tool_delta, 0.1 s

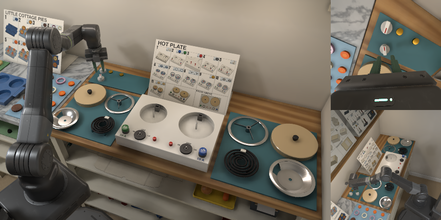R -366 933 1249, 0 100 -1, 98 0 18, 27. Base. Camera 1019, -1 71 71, 100 1 0

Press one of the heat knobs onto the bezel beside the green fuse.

R511497525499501499500 B500500500
